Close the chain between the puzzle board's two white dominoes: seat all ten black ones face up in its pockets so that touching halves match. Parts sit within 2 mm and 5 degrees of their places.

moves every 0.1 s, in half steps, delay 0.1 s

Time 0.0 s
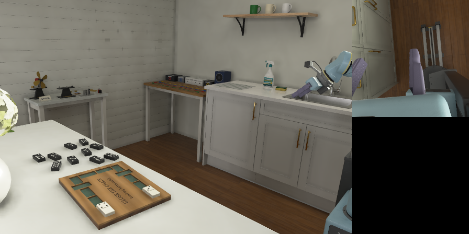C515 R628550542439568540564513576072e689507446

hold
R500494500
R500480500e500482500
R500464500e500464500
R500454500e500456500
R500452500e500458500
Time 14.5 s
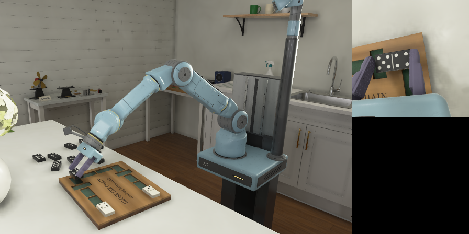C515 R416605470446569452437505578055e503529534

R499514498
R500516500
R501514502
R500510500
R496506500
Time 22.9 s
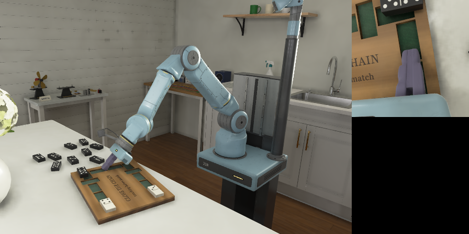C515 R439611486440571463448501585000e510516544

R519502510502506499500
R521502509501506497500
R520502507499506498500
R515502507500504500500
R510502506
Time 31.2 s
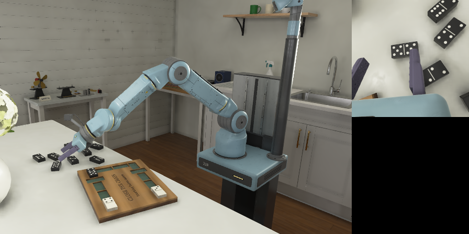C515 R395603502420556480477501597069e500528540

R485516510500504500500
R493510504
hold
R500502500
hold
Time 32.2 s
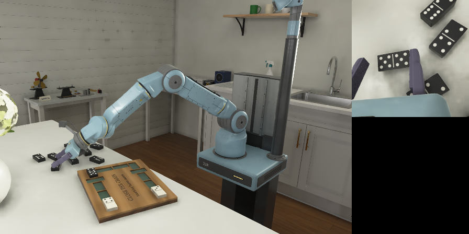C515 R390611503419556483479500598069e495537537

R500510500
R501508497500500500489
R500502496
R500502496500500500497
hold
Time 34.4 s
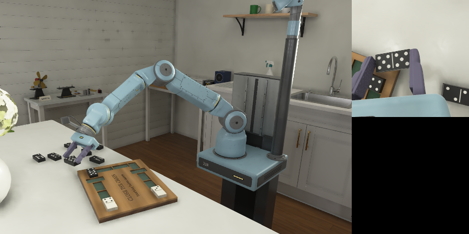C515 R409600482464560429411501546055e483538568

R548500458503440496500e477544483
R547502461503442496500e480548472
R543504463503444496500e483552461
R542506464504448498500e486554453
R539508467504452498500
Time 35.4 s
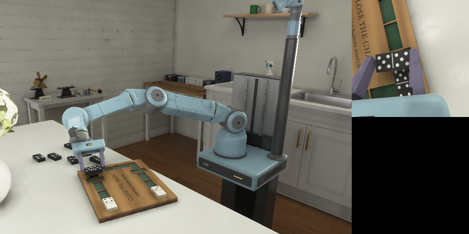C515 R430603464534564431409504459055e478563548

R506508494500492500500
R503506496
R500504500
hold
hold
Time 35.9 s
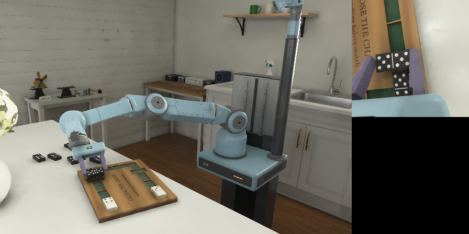C515 R432605463539564434412504453055e479567543

hold
R502502499
R502506499501500497500
R501514502
R501518502
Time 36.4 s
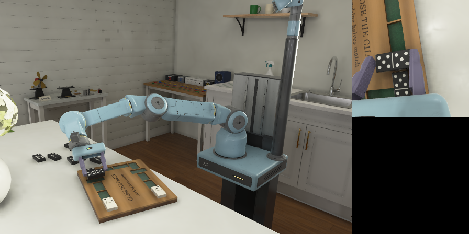C515 R432606463539564434412505453055e479568543

R501514502
R499510498
R497506495
R497504490498498501500
R497504495488498500500
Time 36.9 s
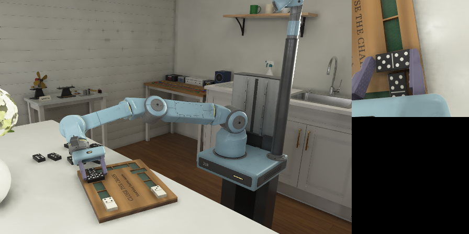C515 R431609462539564434412505453055e479570543

R498504501481500499500
R499504503484502500500
R502502504491500500508
R501500502496500500500
hold
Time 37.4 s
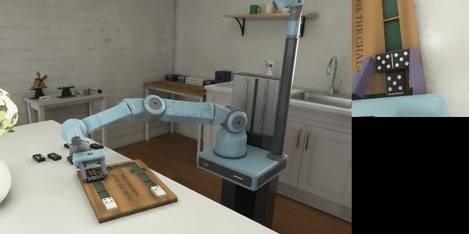C515 R431609463540556427412500452060e477570547

R497498499
hold
hold
hold
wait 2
R500486500
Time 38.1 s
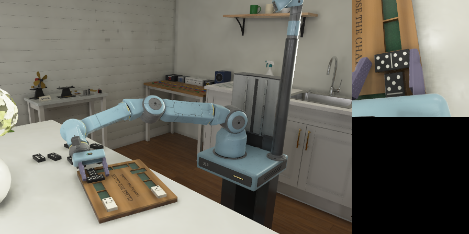C515 R431609462540555427412500452064e477571547

R501472502500500500505
R500468512500504500500
R495474523500508500500
R489476542500514500500
R487478560500520500500
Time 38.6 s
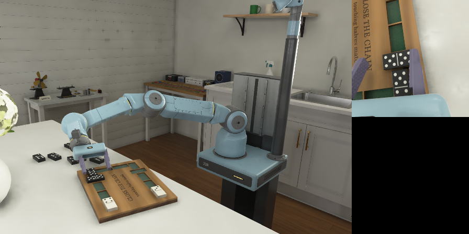C515 R431603465537555426411500455069e477564551

R482480580501526502500
R478484594503532501500e507432608
R475488600502534499500
R476490602500534500500
R476494602500534500500
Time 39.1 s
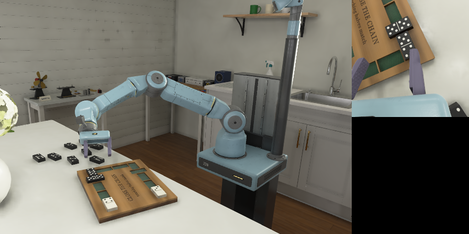C515 R425599487517556419402500480069e478547578

R476496602502534499500
R474500603502534499500
R476502602502534499500
R476504602503534501500e528480571
R476508602501534502500e528484569
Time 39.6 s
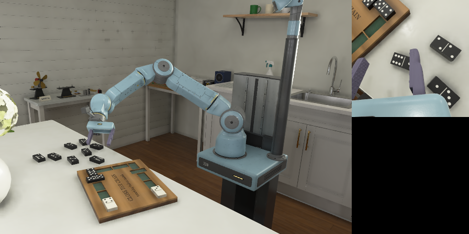C515 R419598515490557418401501512069e485535599

R475512605500534500500e527488563
R475514600502534499500e524492557
R478518589502530499500e521498550
R483522578500524500500e516502541
R489522554500516500500e509508529
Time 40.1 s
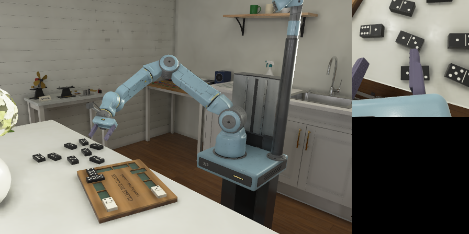C515 R412601542465558426410500543069e493533616

R491518534500512500500e504508520
R495514516e500508512
R498508505e498504505
R500504500e498502501
hold
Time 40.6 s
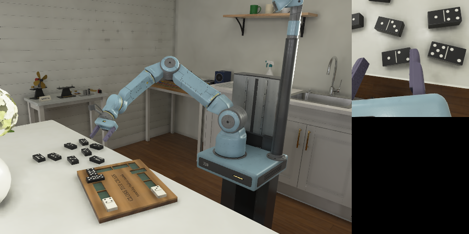C515 R410606551459558430414500551069e494535621

hold
R495516491500502500500
R490532482
R492534486
R498524496500500500490
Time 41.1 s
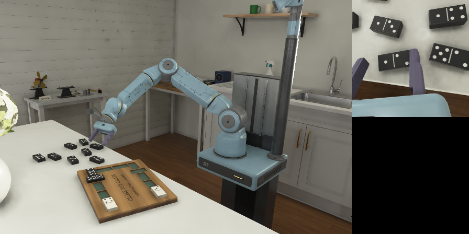C515 R409610549458558430414500551069e491537621

R500512500
R499504498500500500486
R504500498
R504502500500500500497
R502500499
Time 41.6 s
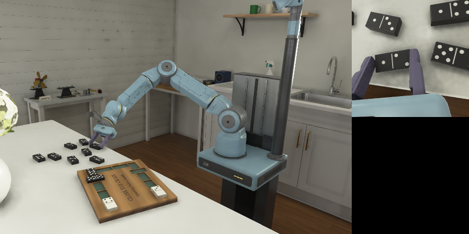C515 R410613548458558430414500552056e490540621

hold
hold
R500486500
R504470498
R512460489502504499500
R522462477501506497500
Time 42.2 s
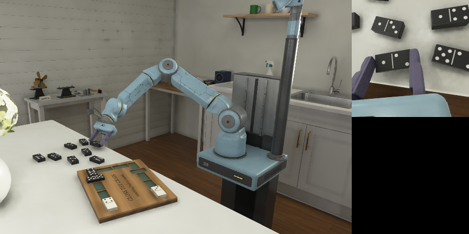C515 R410608548458558430415500552055e491537620

R536470458501508497500
R549480444501512497500
R561482432501516497500
R565482428501516497500
R568482424503516496500
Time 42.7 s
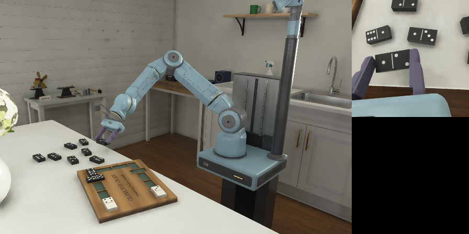C515 R422601534452560436421502561055e496527615

R570486423503518496500e510470456
R570490423501518497500
R569492426501516497500
R568496424503516496500
R570498423503516496500
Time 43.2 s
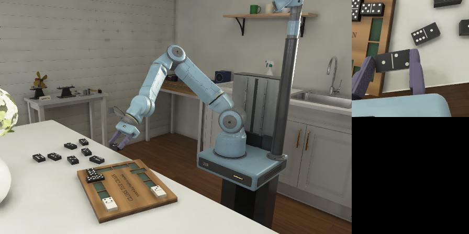C515 R441598513445563445432503573055e498521604

R570500423500518496500
R569502426500518496500
R570508423501516497500
R568512424501516497500e505498409
R560514435501514497500e503504418
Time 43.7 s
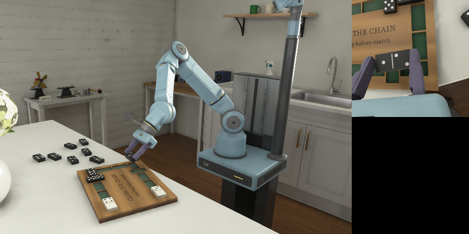C515 R460600492439565455444505583055e500516581

R552516444501512497500e504506427
R537518459499510498500
R522518474499506498500
R512512489
R504506495
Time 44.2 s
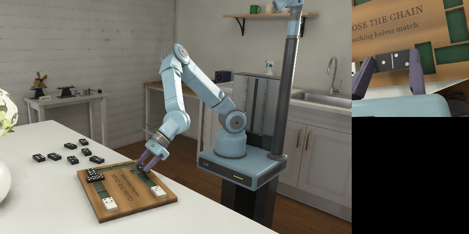C515 R471604481436567461452505588055e500518564

R502504499500500500500
hold
R500500500
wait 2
R499504503
R497508504
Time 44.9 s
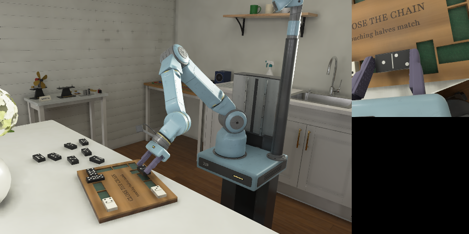C515 R471605480436567461452505588055e500518563

R499514503
R503518501
R502516499
R500510500
R496504502
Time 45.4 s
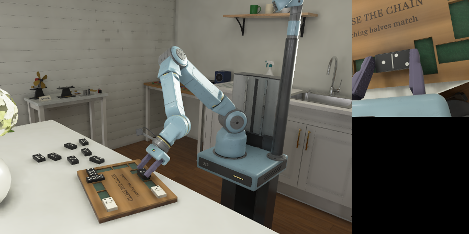C515 R471608481436567461452505588055e498520562

R493502504
R493504504500500509500
R498504501499500519500
R503504501498500517500
R502502499499500510508
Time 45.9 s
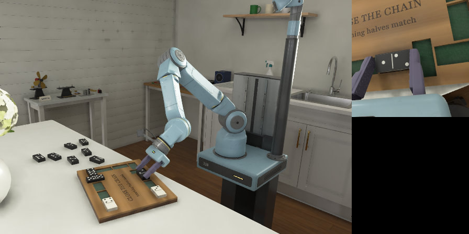C515 R470610481431561461452502588056e497522560

R503500501
R501500502
hold
hold
hold
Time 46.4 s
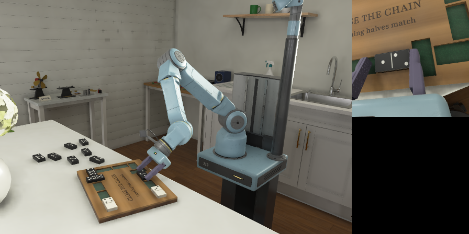C515 R471610481429559461452501588064e497522559

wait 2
R500484500
R498470501501502502477e515482510
R492470507500508500500
R481476515500514500500
R463476529500526500500
